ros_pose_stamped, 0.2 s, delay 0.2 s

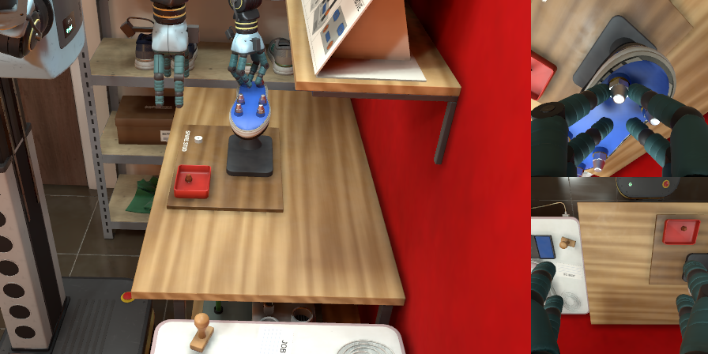R 360 -199 418, 0 0 -100, 0 100 0, 112, tips 19 -66 131, 19 66 131, -19 66 131, -19 -66 131. L 515 218 237, 8 -11 -99, 80 60 -1, 14, tips 19 15 132, 19 -15 132, -19 -14 131, -19 15 131. Base. Camera 495 -1264 940, 4 82 -57, 100 -2 5
right_pose: {position: {x: 0.3595, y: -0.1993, z: 0.4184}, orientation: {x: 0.000, y: -1.000, z: -0.001, w: 0.001}}
right_gripper: {position: 0.1117}
right_thumb: {thumb_x: 0.0186, thumb_y: -0.0658, thumb_z: 0.1312}
right_index: {index_x: 0.0186, index_y: 0.0657, index_z: 0.1312}
right_middle: {middle_x: -0.0186, middle_y: 0.0657, middle_z: 0.1312}
right_ring: {ring_x: -0.0186, ring_y: -0.0657, ring_z: 0.1312}
left_pose: {position: {x: 0.5149, y: 0.2185, z: 0.2367}, orientation: {x: 0.445, y: 0.893, z: -0.034, w: 0.060}}
left_gripper: {position: 0.0138}
left_thumb: {thumb_x: 0.0189, thumb_y: 0.0145, thumb_z: 0.1319}
left_index: {index_x: 0.0186, index_y: -0.0155, index_z: 0.1317}
left_middle: {middle_x: -0.0186, middle_y: -0.0137, middle_z: 0.1310}
left_ring: {ring_x: -0.0186, ring_y: 0.0146, ring_z: 0.1310}
base: {forward: 0.0000, left: 0.0000, turn_left: 0.000}

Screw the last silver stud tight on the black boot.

right_pose: {position: {x: 0.3594, y: -0.1995, z: 0.4184}, orientation: {x: 0.000, y: -1.000, z: -0.001, w: 0.000}}
left_pose: {position: {x: 0.5009, y: 0.2152, z: 0.2358}, orientation: {x: 0.758, y: 0.649, z: -0.055, w: 0.042}}
left_gripper: {position: 0.0000}
left_thumb: {thumb_x: 0.0189, thumb_y: 0.0037, thumb_z: 0.1278}
left_index: {index_x: 0.0186, index_y: 0.0000, index_z: 0.1253}
left_middle: {middle_x: -0.0186, middle_y: 0.0009, middle_z: 0.1251}
left_ring: {ring_x: -0.0186, ring_y: 0.0011, ring_z: 0.1251}
base: {forward: -0.0001, left: -0.0001, turn_left: 0.000}
